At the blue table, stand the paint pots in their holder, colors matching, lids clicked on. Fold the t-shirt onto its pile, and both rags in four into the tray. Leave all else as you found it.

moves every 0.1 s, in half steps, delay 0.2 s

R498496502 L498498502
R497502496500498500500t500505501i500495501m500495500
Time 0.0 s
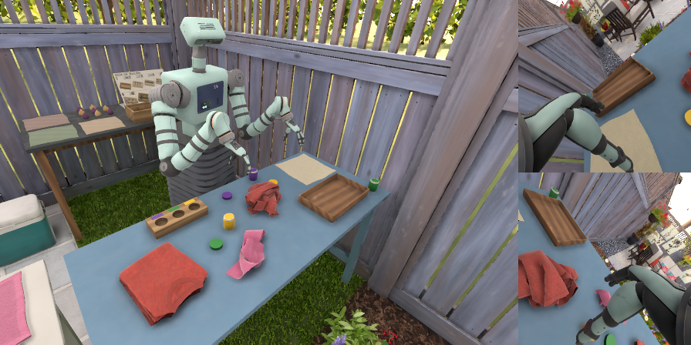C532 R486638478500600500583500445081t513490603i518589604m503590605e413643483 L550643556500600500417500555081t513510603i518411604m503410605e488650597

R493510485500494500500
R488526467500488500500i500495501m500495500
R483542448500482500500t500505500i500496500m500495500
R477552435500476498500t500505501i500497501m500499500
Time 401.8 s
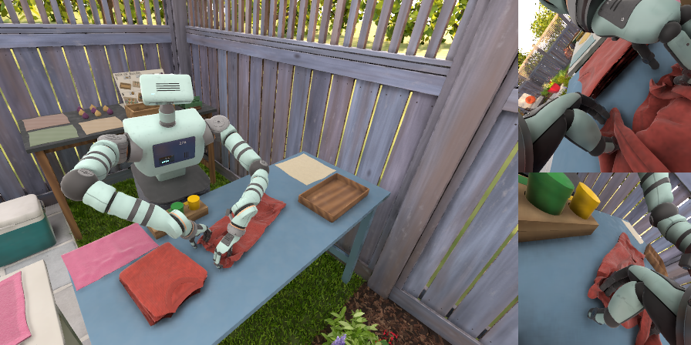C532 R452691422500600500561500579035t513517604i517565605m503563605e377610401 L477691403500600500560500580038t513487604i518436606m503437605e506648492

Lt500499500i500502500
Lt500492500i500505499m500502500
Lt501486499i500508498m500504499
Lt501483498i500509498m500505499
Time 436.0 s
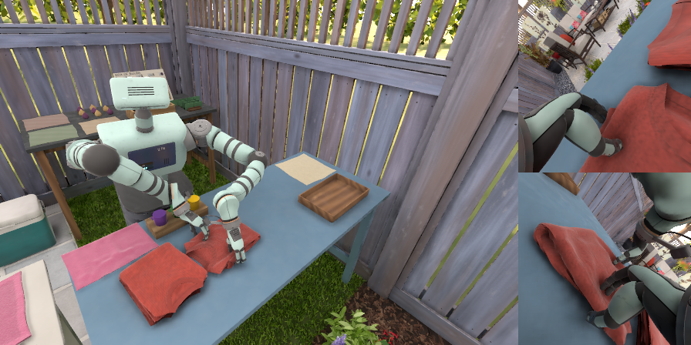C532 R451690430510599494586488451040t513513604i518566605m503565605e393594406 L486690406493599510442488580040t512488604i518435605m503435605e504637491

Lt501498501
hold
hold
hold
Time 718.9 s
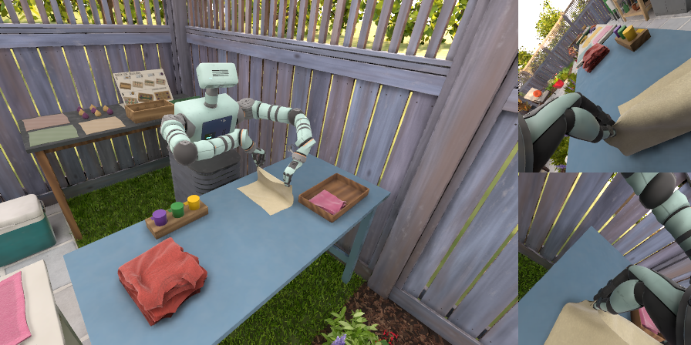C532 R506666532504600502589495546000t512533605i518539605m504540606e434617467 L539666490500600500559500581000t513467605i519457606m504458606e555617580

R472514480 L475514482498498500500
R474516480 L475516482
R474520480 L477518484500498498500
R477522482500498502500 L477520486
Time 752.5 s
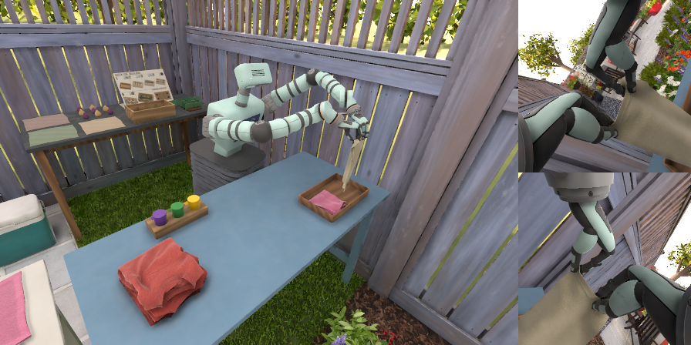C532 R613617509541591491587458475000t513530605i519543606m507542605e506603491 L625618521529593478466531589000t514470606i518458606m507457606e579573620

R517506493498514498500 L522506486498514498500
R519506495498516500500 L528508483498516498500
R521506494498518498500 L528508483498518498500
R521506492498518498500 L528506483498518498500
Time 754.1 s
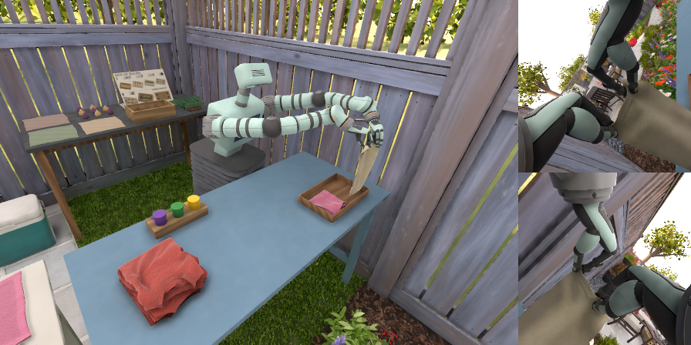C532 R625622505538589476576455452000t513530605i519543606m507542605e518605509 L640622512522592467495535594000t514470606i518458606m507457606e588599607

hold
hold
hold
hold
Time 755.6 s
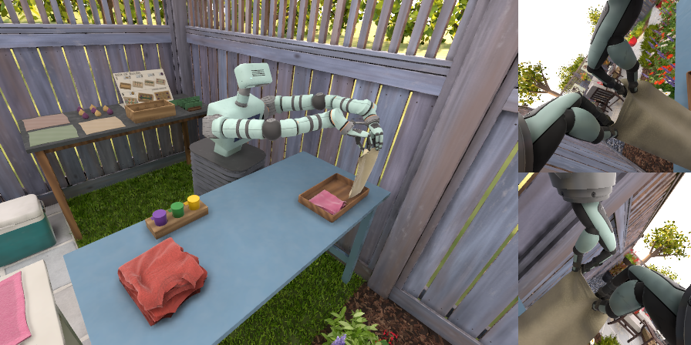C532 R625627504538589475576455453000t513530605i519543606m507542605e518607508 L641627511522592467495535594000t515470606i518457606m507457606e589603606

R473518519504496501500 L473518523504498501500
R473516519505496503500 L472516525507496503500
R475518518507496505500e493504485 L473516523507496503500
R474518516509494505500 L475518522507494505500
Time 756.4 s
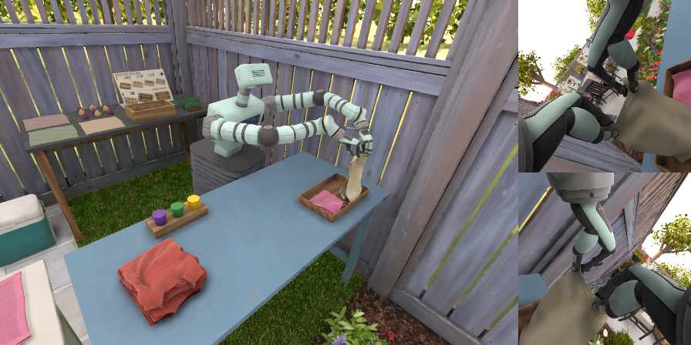C532 R617638510535592485580462453000t513530605i519543606m507542605e513611499 L633638518520595475488527595000t515470606i518457606m507457606e591600618

R478522514507492505500 L475522520509492505500
R480522514507492505500 L477520520509492505500
R478522514509492505500 L477522520507494505500
R478520516509494505500 L477522520507494505500
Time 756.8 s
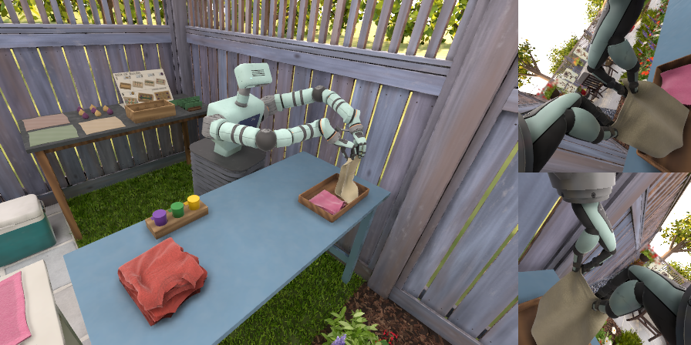C532 R613643514533594491583467456000t513530605i519543606m507542605e511614495 L628643523518597482482521596000t514470606i518457606m507457606e590595621

R478520516507494505500 L477522520509492505500
R478520514507492507500 L477522520509492505500
R480522514507492507500 L477522520509494505500
R480524514509492507500 L477522520509494507500
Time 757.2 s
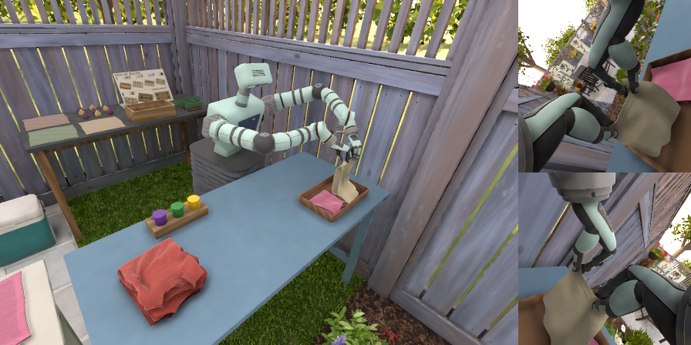C532 R609649517530595498587472458000t513530605i519543606m507542605e509617492 L624649527515598488476515596000t514470606i518458606m507458606e590592623

R480524514509494507500 L477524518509492507500
R480524514507494507500 L479524518507492507500
R480524512507494507500 L479524518507494507500e496494490
R482522513507494505500 L479524518509494505500e498498490
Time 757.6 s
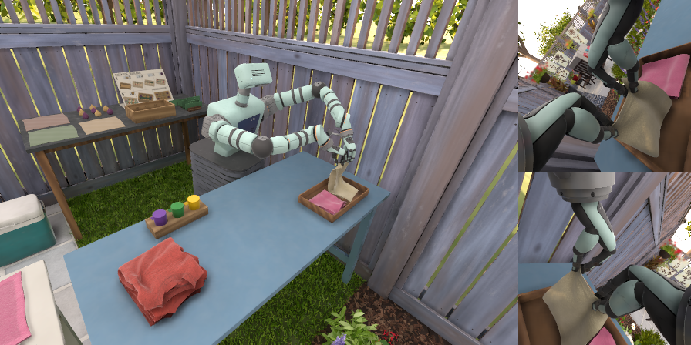C532 R605654521525597506590479462000t513530605i519543606m507542605e508620490 L619655531511599495470508595000t514470606i518458606m507458606e589590624

R482522511507494505500 L481520517509494505500e500502490
R485516509505494505500 L484514513505496505500
R491508506505496503500 L489510508503498504500
R494502503
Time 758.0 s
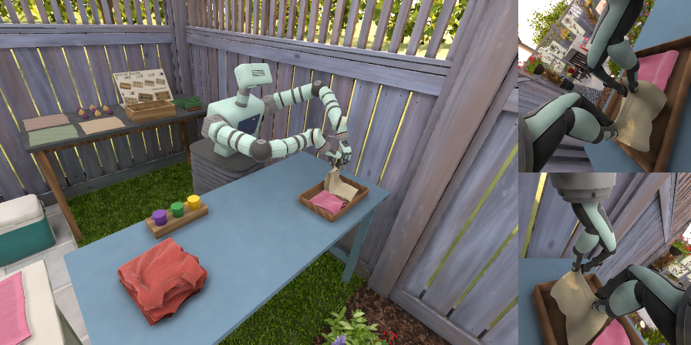C532 R602660524521597512592485465000t513530605i519543606m507542605e506623488 L615660535507600501466502594000t514470606i518458606m507458606e588589624

L496498503
L496496503
hold
hold
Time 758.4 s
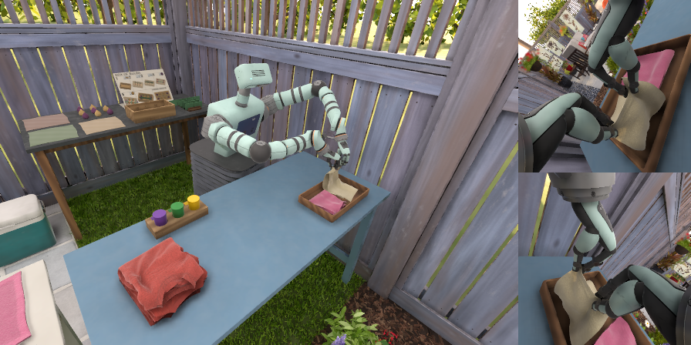C532 R601662525519597514593487466000t513530605i519543606m507542605e506624488 L614662536505600502465500594000t514470606i518458606m507458606e588589624

hold
R501498496 L502500498
R507500491 L505502493500498500500
R511502484500498500500 L511502484
R518504477 L518504477
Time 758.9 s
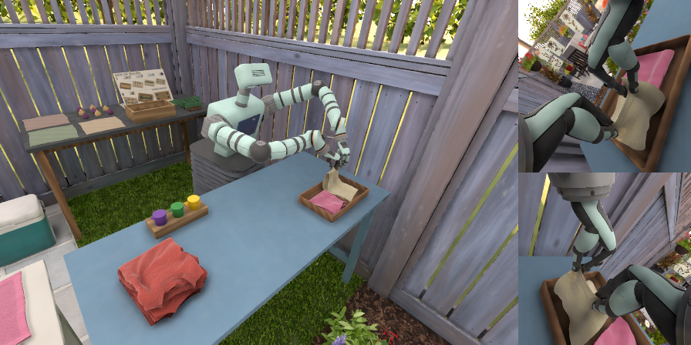C532 R601662524519597514593487466000t513530605i519543606m507542605e506624488 L614662536505600502465500594000t514470606i518458606m507458606e588589623

R522508472500498500500 L520508476500498500500
R522510472 L522510476
R522512474498498498500 L522514476500498498500
R522516474 L520516476
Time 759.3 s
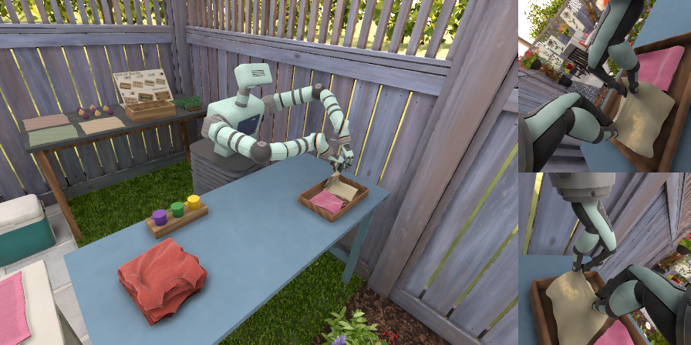C532 R605664520518597515594487467000t513530605i519543606m507542605e507625489 L618664531505600502464500593000t514470606i518458606m507458606e589593619

R520518474498500498500 L520518476497500496500
R518520477 L519522479
R516522477497500496500 L517524479
R515524479 L517524481497500496500
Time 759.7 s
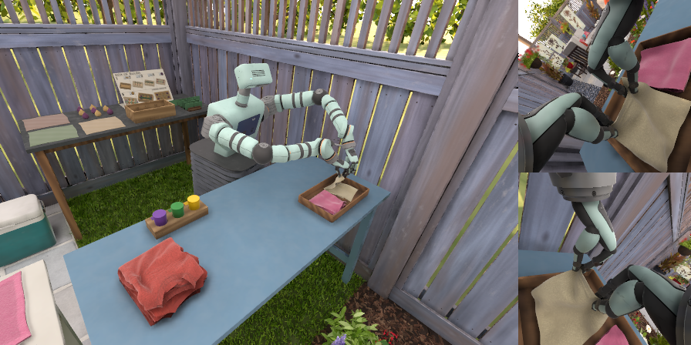C532 R610668514518597514594487468000t513530605i519543606m507542605e509628492 L624668526506600502463500593000t514470606i518458606m507458606e590599613

R515526479 L515526481
R513528482498502498500 L513530484
R510532486 L510532488498500498500
R508534487498500498500 L509532490
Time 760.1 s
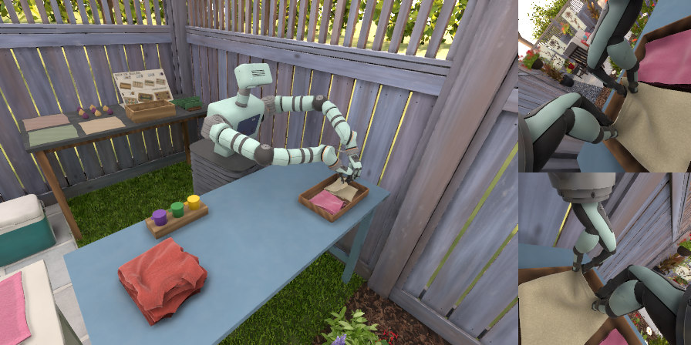C532 R615674509520597513594485469000t513530605i519543606m507542605e511631495 L628674521507600501463502593000t514470606i518458606m507458606e590606607

R506532489 L507530491
R503530491 L505530493e492534475
R501522494 L501522496
R498512498 L500512498
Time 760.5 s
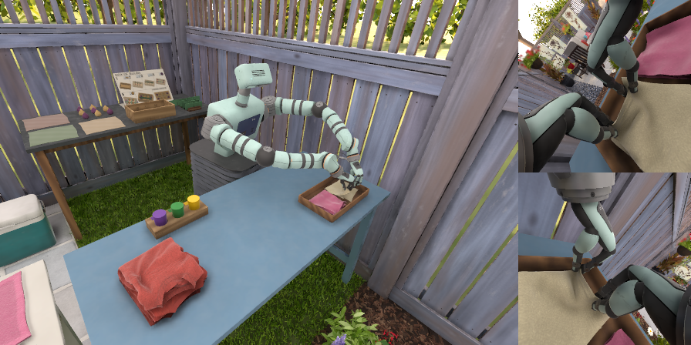C532 R617682507520597512594484468000t513530605i519543606m507542605e513635499 L631682518507600500463503593000t514470606i518458606m507458606e590614603

R496504501
hold
hold
hold
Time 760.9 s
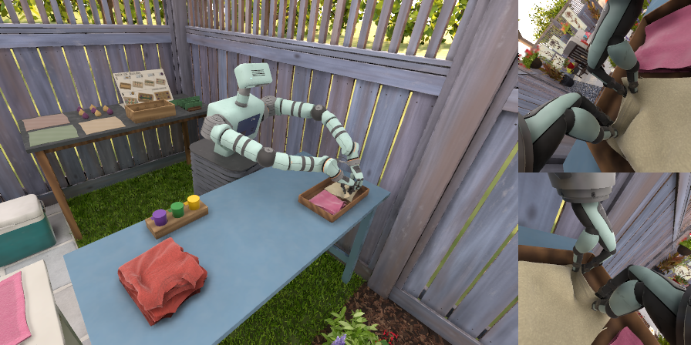C532 R618686506520597512594484468000t513530605i519543606m507542605e513637502 L631686517507600500463503593000t514470606i518458606m507458606e589617601

R494496501500500498500t502526488i497482491m497492495 L496496503500500498500t502472487i498517491m497509495
R496496501497500496500t501512495i498495497m497501498 L496496501497500496500t500487494i500503498m497500498
R496494499495500495500t500496499i499511500m498512500 L496494501495500495500t499504498i500489500m497488500
R496494499493500495500t500489500i500515500m499513500 L498494500493500495500t498511499i500485500m499487500
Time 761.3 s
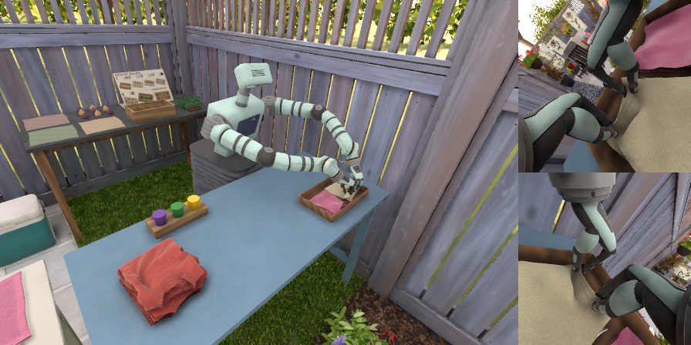C532 R618686506521597512593483468000t513530605i518543606m505542605e513637502 L631686517508600500463503593000t514469605i518457606m505458605e589616601

R496494499493500493500t500486500i500517499m499514500 L498494498493500493500t498514500i499483500m499486500
R498496498493500493500t500490500i500510499e500498498 L498496500493500493500t499510501i500490500m500491500
R498496498493500493500t500497500i500503500m500504500 L496496499493500493500t500504500i500497499m500495500
R498494500495500495500 L498496500495500493500
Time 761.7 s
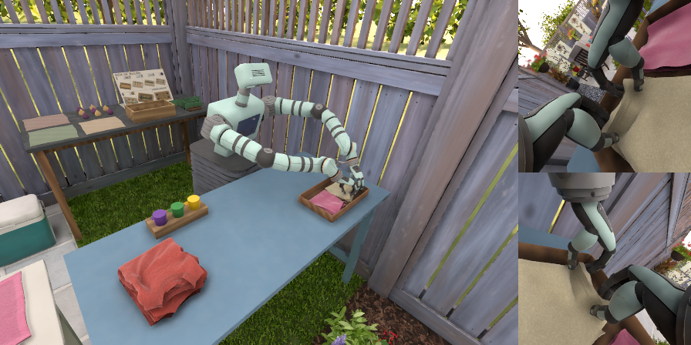C532 R619686505526596507592477469024t512521604i518558605m503556605e513638500 L632686517513599495463510593023t513479604i518441606m503444605e589615602

R496494501495500495500 L496494501495500495500i500501500
L494494501495500497500
R496496501498500498500 L494496501
hold
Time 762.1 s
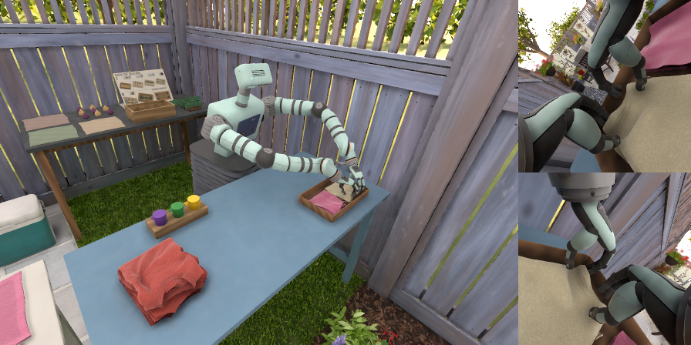C532 R619685504529596502592473470027t513520604i518559605m504559605e512637499 L633685516517598490464515592027t513480604i518441605m504441605e589613602

hold
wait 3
R494496503 L492496503
hold
hold
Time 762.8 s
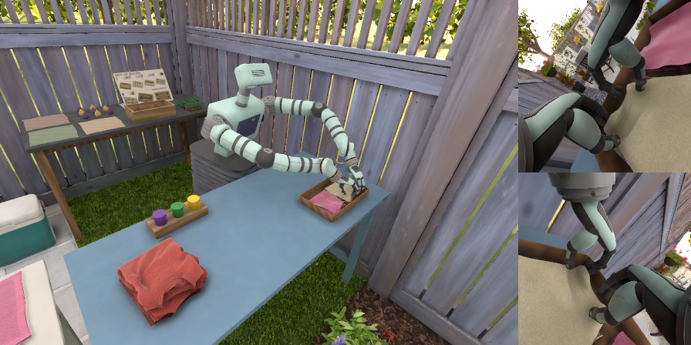C532 R619685504530595502591472471026t513520604i518559605m504559605e512637499 L633685516517598490464516592027t513480604i518441605m504441605e589612602

hold
R496492501497500496500 L496494501497500496500
R498490498495500495500 L498490498495500495500
R501488496490500491500 L499486496490500489500e494492491
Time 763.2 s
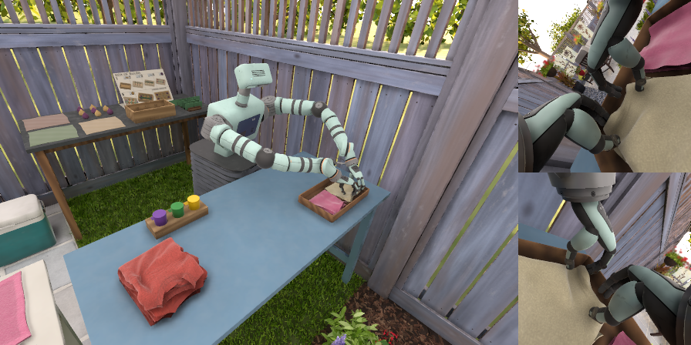C532 R619685505530595502591472471026t513520604i518559605m504559605e512637499 L632685516517598490464516592027t513480604i518441605m504441605e589612602

R503484493486500486500 L499484494486500486500e501502504
R503480491486500486500 L497482492486500486500
R504478489488500488500 L503480491486500488500
R502470488490500489500 L507470493490500489500
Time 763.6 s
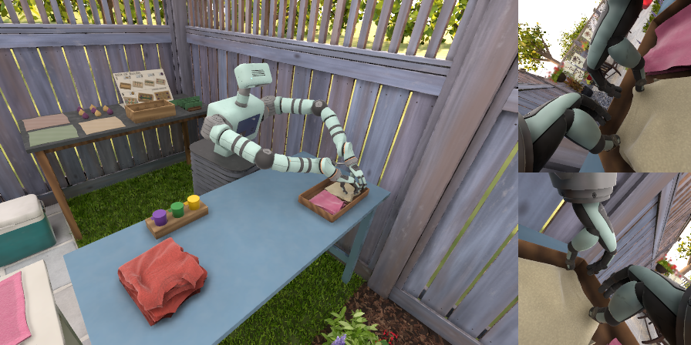C532 R621683503537593494589462473026t513520604i518559605m504559605e511638498 L634683514525595482466526590027t513480604i518441605m504441605e589610602

R493466483 L503464493495500493500
R481464483498500498500 L493464495498500498500
R471466485500500500500 L488468500
R469468485 L486468502502500502500
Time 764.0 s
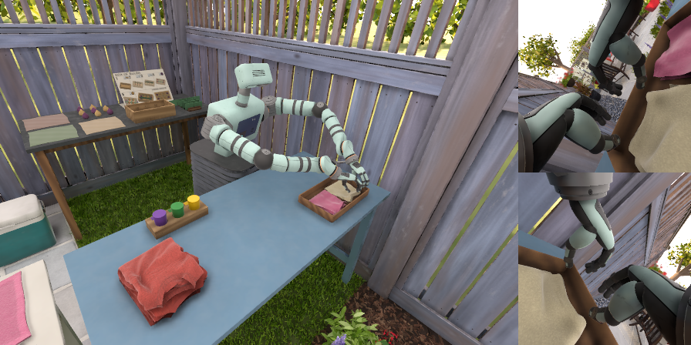C532 R621677499542590488587456476026t513520604i518559605m504559605e510637496 L635677512530592476467534588027t513480604i518441605m504441605e591614607

R469470487502500502500 L485470505
R469470487 L485470505
R472472489502500502500 L487474504502500502500
R478478491e489482484 L490480504
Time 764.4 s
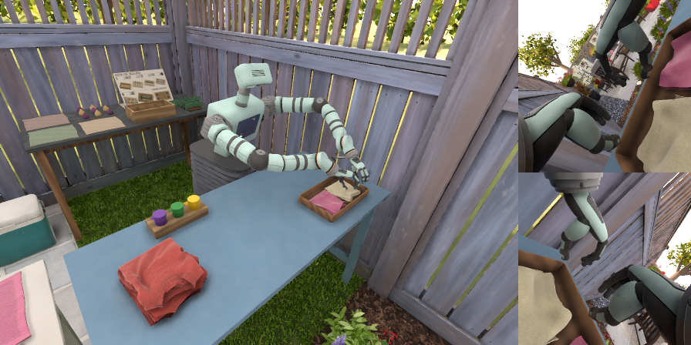C532 R615670496542590489587457475026t513520604i518559605m504559605e505634489 L633670513530593477467533589027t513480604i518441605m504441605e591608608

R485484494500500502500 L492484501
hold
R496494501 L494496503
hold
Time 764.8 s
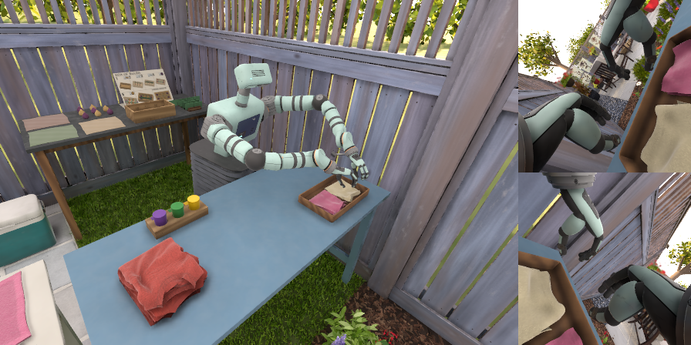C532 R611667494541591490587458475026t513520604i518559605m504559605e501631484 L632667513529593478467532589027t513480604i518441605m504441605e590604608

hold
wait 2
R498498500
R500498500 L498498502
hold
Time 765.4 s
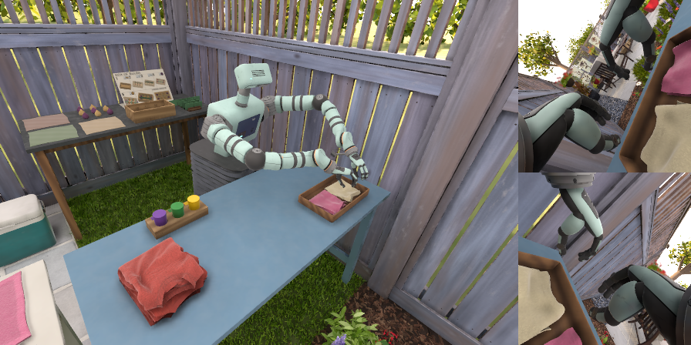C532 R611667494541591490587458475026t513520604i518559605m504559605e501631484 L632667513529593478467532589027t513480604i518441605m504441605e590604609

hold
hold
R486494498t500494500i500506500m500506500 L488494500500500502500t500506500i500494500m500494500
R473488494500500502500t500489500i500511500m500512500 L478490500t500512500i500488500m500488500
R455482487503502504500t500484500i500516500m500516500 L462482500500500502500t500517500i500484500m500484500e496484499
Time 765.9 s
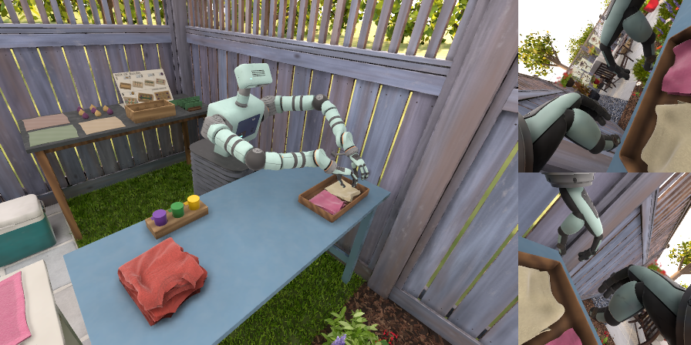C532 R612667494541591490587458475026t513520604i518559605m504559605e501631484 L632667513529593478467532589027t513480604i518441605m504441605e590604608

R440476482503504506500t500482500i500518500m500518500 L449478500501498504500t500519500i500482500m500482500e496482501
R430474479501502506500t501484500i500518499m500518500 L443474499501498506500t500516500i500485500m500482500
R427474478501502506500t500485499m500515500 L443474499501498506500t500514499i500489499m500485500
R427474476501504508500t500489499i500507499 L443474499503498506500t500509499i500492499
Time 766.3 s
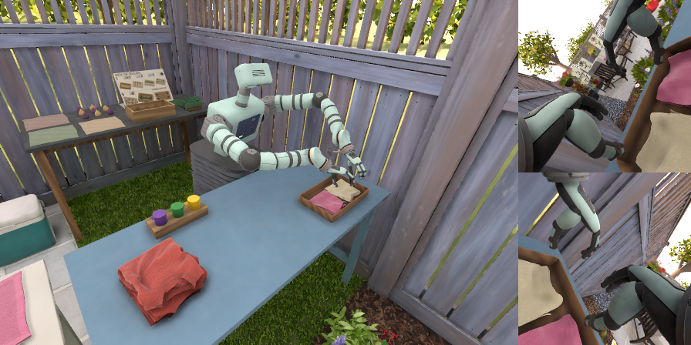C532 R603664492539592490588460473057t512505605i518575606m503575605e494628478 L625664513527594478466531589059t513496604i518425606m503425605e590601610

R427474476501504508500i500504499 L443476499503498508500
R427474478503502508500 L443474499501498506500i500497499
R427472478503502508500 L443474499501498506500
R427472478501502508500e442466479 L445472499501498506500
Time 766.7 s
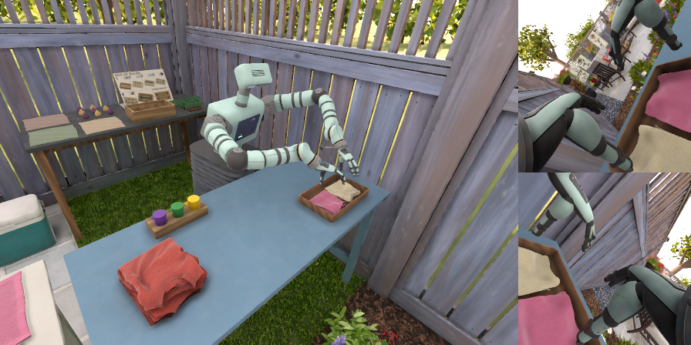C532 R587659486534593490589464471081t513490603i518588605m503589605e482624470 L613659512523595480463528589081t513510603i518412605m503410605e588596611

R427472478501504508500e442464483 L445472499503500506500
R427474478501504508500 L443472499503500506500
R427474478503502508500 L443474499501498506500e484472487
R429472477503502508500 L445474499501498506500e484474487
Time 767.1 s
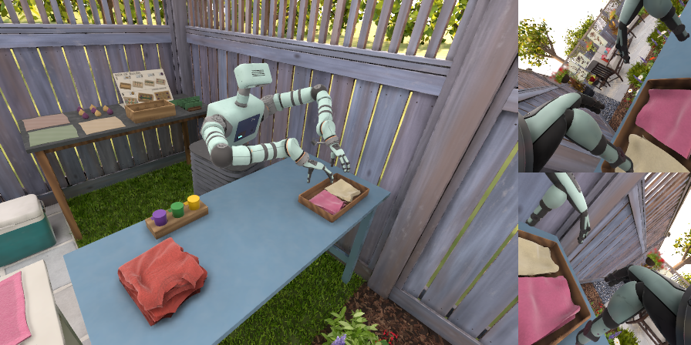C532 R571653481530595491590469469081t512489603i518589604m503589605e468617465 L601653512519596481461525588081t513510603i518411604m503410605e587591611

R428472480501504508500 L445474499501498506500
R430474479501504508500 L445476499503498506500
R431470477501502508500 L445472499501498506500
R429472477501502508500 L445474501501498506500
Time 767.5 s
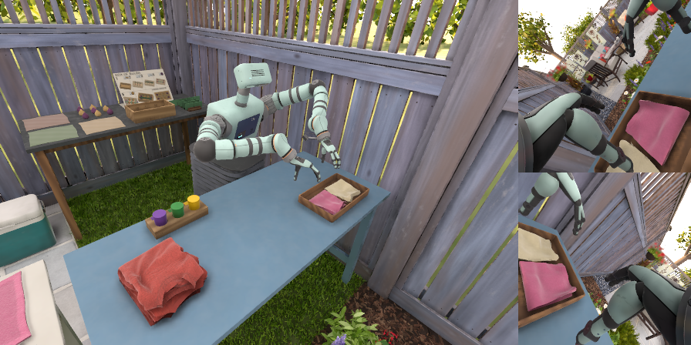C532 R555648476525597492590474466081t512489603i518589604m503589605e453610463 L588648511515597482458523588081t513510603i518411604m503410605e583585609

R428472480503504506500 L445472501501498506500
R430474479503504506500 L447472501501498506500
R438476482501502508500 L449476500503498506500
R455480487 L464482500
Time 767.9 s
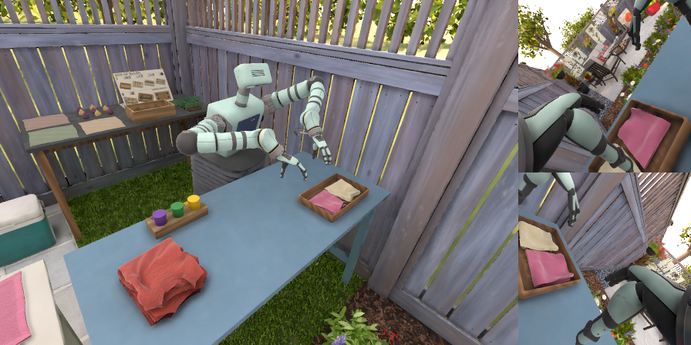C532 R540643471520598493591479464081t512489603i518589604m503589605e437605465 L577643511511598483456520587081t513510603i518411604m503410605e579580607

R470486493 L478488502501500504500
R486492498500502502500
L496496503
hold
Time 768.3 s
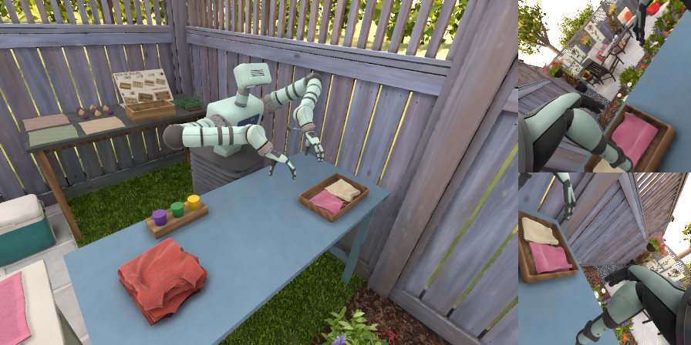C532 R529639468517598493591482463081t512489603i518589604m503589605e427601469 L568639510508599485454517587081t513510603i518411604m503410605e576576605

hold
hold
hold
R501496504 L503496504
R503496504
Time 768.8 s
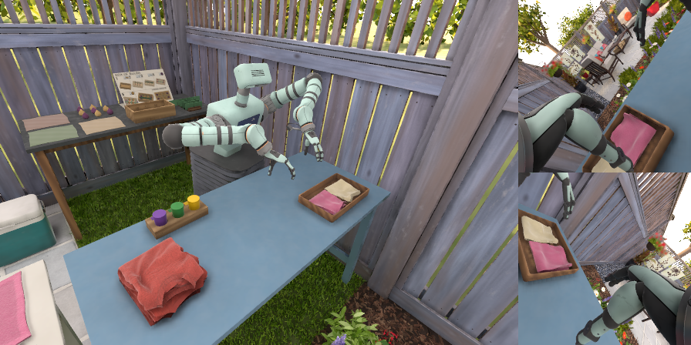C532 R529639468516598493591482462081t512489603i518589604m503589605e426601469 L568639510508599485454517587081t513510603i518411604m503410605e576576605

hold
L501498504
hold
hold
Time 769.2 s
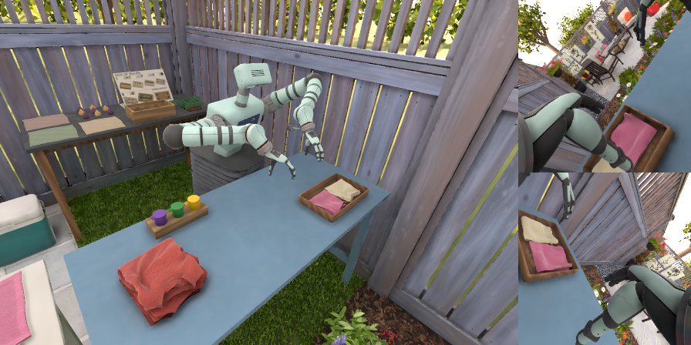C532 R529639468516598493591482462081t512489603i518589604m503589605e427601469 L568639510508599485454517587081t513510603i518411604m503410605e576576605

hold
hold
hold
hold
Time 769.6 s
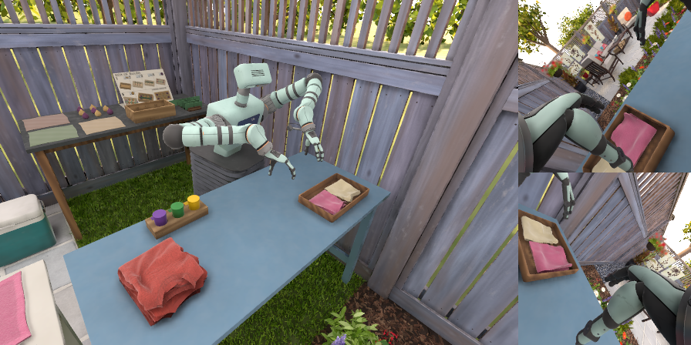C532 R529639468516598493591482462081t512489603i518589604m503589605e427601469 L568639510508599485454517587081t513510603i518411604m503410605e576576605

hold
hold
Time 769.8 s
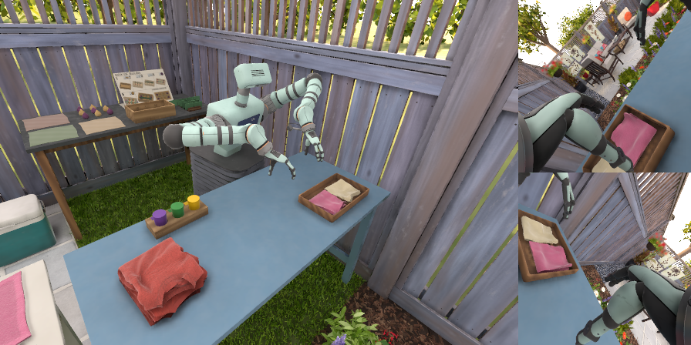C532 R529639468516598493591482462081t512489603i518589604m503589605e427601469 L568639510508599485454517587081t513510603i518411604m503410605e576576605

hold
hold
hold
hold
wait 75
done
